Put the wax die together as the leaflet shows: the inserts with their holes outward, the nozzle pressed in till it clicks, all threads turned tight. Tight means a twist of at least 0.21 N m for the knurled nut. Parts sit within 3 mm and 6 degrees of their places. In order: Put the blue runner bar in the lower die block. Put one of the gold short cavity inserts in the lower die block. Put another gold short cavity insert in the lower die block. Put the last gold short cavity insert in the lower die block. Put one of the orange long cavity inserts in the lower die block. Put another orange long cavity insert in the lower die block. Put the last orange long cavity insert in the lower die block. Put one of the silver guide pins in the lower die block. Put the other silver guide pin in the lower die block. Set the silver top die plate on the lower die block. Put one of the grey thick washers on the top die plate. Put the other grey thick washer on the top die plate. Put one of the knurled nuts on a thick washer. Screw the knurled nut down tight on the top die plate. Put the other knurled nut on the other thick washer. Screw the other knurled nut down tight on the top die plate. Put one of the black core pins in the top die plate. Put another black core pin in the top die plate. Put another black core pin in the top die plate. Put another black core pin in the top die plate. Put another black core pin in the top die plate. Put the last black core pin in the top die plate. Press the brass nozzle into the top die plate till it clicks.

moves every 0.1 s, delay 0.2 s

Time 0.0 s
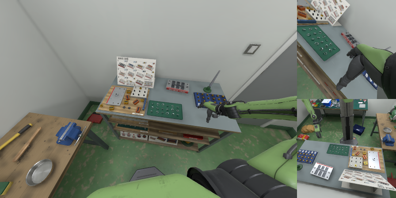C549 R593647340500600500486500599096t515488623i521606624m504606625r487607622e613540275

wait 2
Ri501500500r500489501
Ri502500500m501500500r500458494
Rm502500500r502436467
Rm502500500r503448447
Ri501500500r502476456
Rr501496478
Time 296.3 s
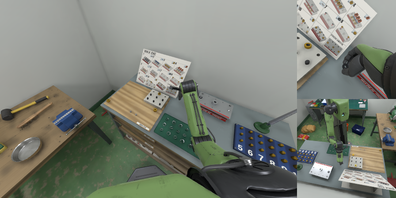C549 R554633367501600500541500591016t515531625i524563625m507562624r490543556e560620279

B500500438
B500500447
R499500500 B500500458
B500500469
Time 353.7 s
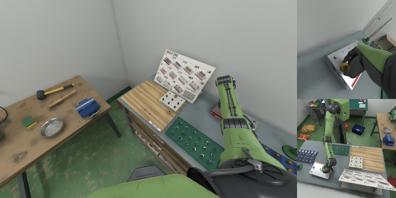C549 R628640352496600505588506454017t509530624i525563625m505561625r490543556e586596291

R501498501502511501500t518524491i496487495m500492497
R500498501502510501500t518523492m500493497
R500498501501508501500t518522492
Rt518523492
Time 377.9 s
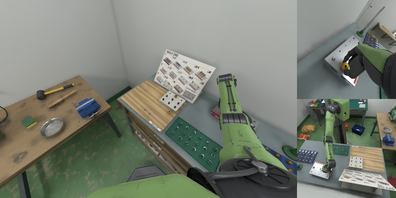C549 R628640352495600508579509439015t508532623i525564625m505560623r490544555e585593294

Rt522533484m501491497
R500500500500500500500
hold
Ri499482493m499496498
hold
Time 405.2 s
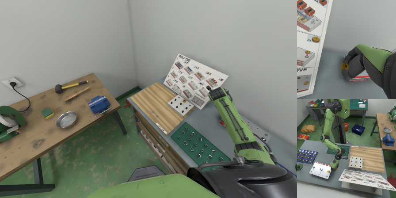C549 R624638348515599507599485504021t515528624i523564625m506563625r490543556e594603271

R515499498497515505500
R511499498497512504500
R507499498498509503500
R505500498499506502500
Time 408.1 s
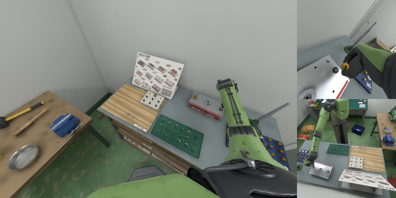C549 R632639348504600498597496475021t515528624i523564625m506563625r490543556e590599282

R499509506501497501500
R500507502
hold
R500501500
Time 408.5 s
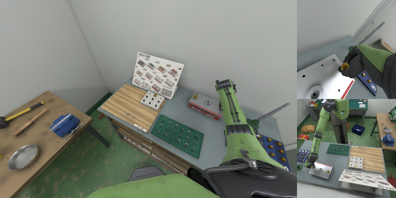C549 R632643351502600500598498481021t515528624i523564625m506563625r490543556e589599283

hold
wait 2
R500501500
R500502500
R500502500500500500500
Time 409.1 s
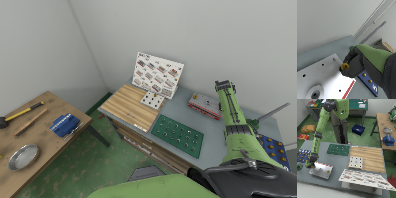C549 R632644351502600500598498481021t515528624i523564625m506563625r490543556e589599283

R500501500
R500502500
R499503500
R499504500
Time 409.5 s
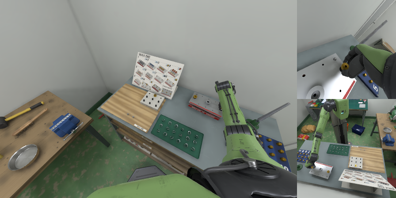C549 R632645351501600500598499481021t515528624i523564625m506563625r490543556e589600283

hold
hold
R500502500500499500500t500512497i500494498m500495498
Rt500504499i500498499m500498499
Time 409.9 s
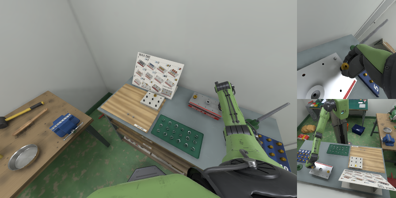C549 R632646351501600500598499481021t515528624i523564625m506564625r490543556e589600283

Rt500499500i500501500m500501500
Rt500498500i499502500m500502500
Rt500497500i499503500m500503500
Rt500496500i500504500m500504500
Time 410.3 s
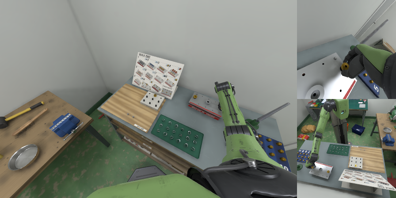C549 R632646351501600500598499482024t515526624i523566625m506565625r490543556e589600283

hold
Rt500498500m500504500r500499504
R499499499500501500500m500502500r500499505
R499499495499502500500r500499505
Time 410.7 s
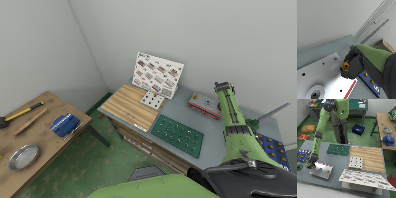C549 R632646351501600500598499482031t515523624i523570625m506569625r490542556e588600283

R500499490498503499500r500499506
R507499486497503498500r500499505
R514499487497502497500r500499504
R512499500500500500500t500501500
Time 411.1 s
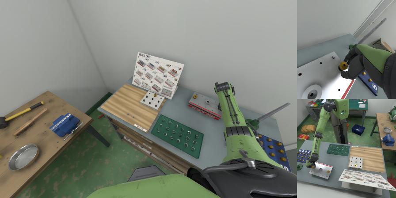C549 R633646348503600498598497478032t515523624i523570625m506570625r490541564e589600281

R506500516503497503500
R505501526504496505500t502502500
R506500528505495505500t508503500
R493499525505495504500t514509500
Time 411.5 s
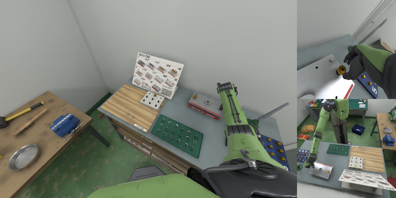C549 R636646352500600499598500481039t504516624i523570625m506570625r490540566e589598286

R477500516t510512499
R475500496500500500500t502504500
R486499476497504496500t498500500
R491500466496506495500t497498500
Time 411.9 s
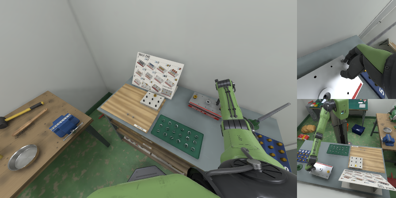C549 R630646357497600503599503485030t518525624i523570625m507572626r490540566e586599287

R492502467496506495500t498498500m498492498
R508501478496505497500m499493498
R525498492497503498500i499493499m500499500
R524498510500499501500i500498500
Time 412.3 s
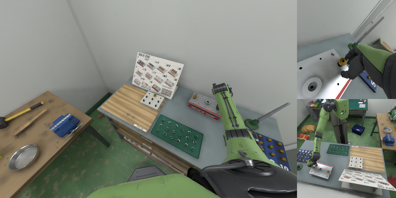C549 R629646346504600497597496478032t515523624i523571625m506570625r490540566e589602279

R512501521503497504500i501500500
R506501526505495505500i500501500
R506500527505495504500t509504501i500501500
R493500523504495503500t511509500
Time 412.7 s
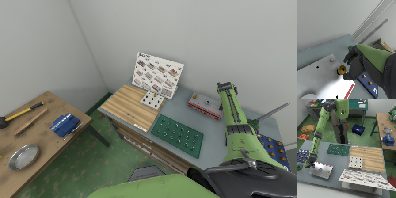C549 R636646352500600499598500481039t507516624i524570625m506570625r490540566e589598286

R477500515502497503500t507510499
R476500495500501500500t501503500
R486499477497505496500t498500500
R491501466496506494500t497498500
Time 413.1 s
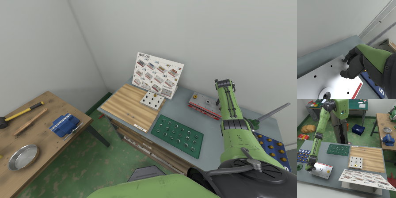C549 R630646357497600503599504485031t518525624i524570625m507572626r490540566e586598287

R492502467495506495500m498492498
R508501477496504496500i499494499m499493498
R525498493497502498500i499492499m500499499
R524498510500499501500i500498500
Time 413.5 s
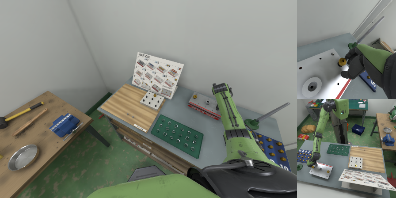C549 R629646346504600497597496478033t515523624i524572625m506570625r490540566e589602279

R512500521503497504500m500501500
R506501526505496505500i500501500
R506500527505495504500t509504501m500500501
R493500523504495503500t511509501
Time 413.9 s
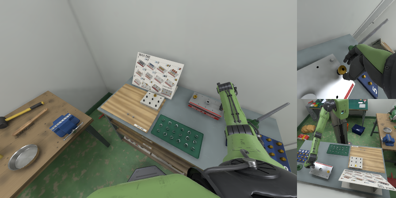C549 R636646352500600499598500481039t506515624i524570625m506570625r490540566e589598286

R477500515502496503500t508510499
R476500495500501500500t501503500
R486499477498505496500t498500500
R491501467496506495500t497498500
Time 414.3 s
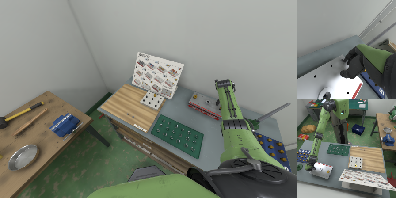C549 R630646357497600503599504485031t518525624i524570625m507572626r490540566e586598287

R492502466495506495500m498492498
R508501477496504496500m499493498
R525498492497502498500i498493499m500498499
R524498510500500502500m500501500
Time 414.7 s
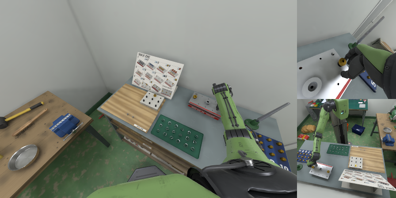C549 R629647346504600497597495478032t515523624i524572625m506570625r490540566e589602279

R512501522503497504500i500499500m500501500
R506502527505495505500i500501500
R506500527505495504500t509504500
R493500523504496503500t511509500
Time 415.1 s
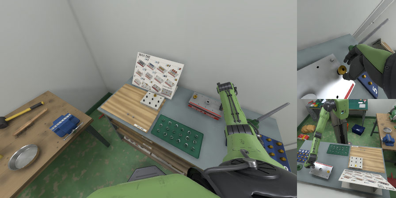C549 R636646352500600499598500481039t507515624i523570625m506570625r490540566e589598286

R477500515502497502500t507510499
R475500495500500499500t501502500
R486499477497504496500t498500500
R491501466495506495500t497498500m500499500
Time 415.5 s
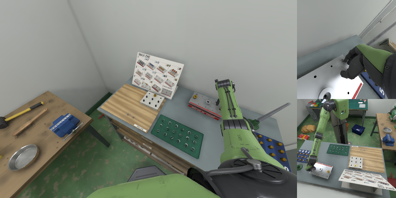C549 R630646357497600503599503485031t518525624i523571625m506572625r490540566e586599287

R491502467495506495500m499492498
R499501479497504497500i499494499m499493498
R509499495i499492500m500498500
R511499503i500498500m500500501
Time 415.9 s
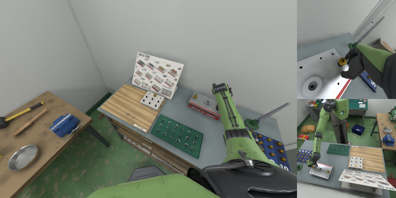C549 R628647346503600498598496479033t515523624i524572625m506570625r490540566e589603279

hold
Rm500501500
hold
hold
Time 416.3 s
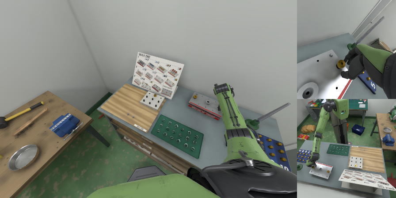C549 R631647346503600497597496478032t515523624i524570625m506570626r490540566e589601280

hold
R509499497499501499500
R517497496
R514497506500499501500
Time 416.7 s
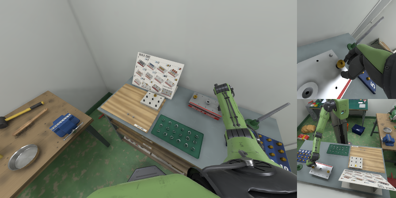C549 R632646346504600497597496478032t515523624i524570625m506571625r490540566e590601280

R505499519503497504500
R504501527505496505500
R505500528505495504500t508502501
R493499524504495503500t511508501
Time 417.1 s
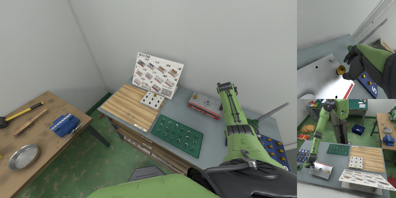C549 R636646352500600499598500481039t506516624i524570625m506571625r490540566e589598286

R477500515503496503500t508511500
R475500495500501500500t501503500
R486499476497505496500t499500500
R491500466495506495500
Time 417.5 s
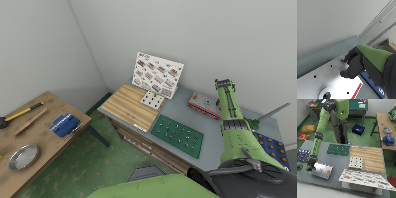C549 R630646357497600503599503485031t518525625i524570625m507573626r490540566e586599287

R492502467495506495500t498499500m498491498
R508501477496504496500m499493498
R525498492i499492499m500498500
R524498510500499501500i500498500m500501500
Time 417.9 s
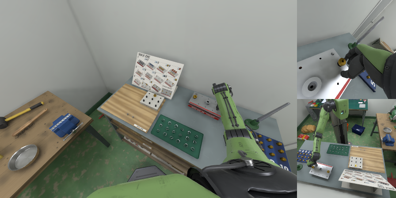C549 R629646345504600497597495478032t515524625i524572625m506570625r490540566e589602279

R512500521503497504500
R506501526504496505500i500501500
R506500527505496504500t508503500
R493500524504496503500t511508499
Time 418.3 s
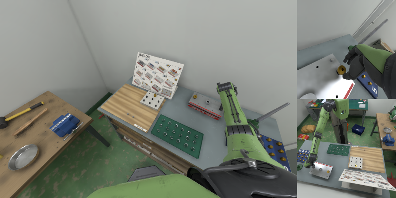C549 R636646352500600499598500481039t507516625i524570625m506571625r490540566e589598286

R477500515503496502500t508510499
R476500495500500499500t502503499
R486499476497505496500t498500500
R491500466495507495500m500498500
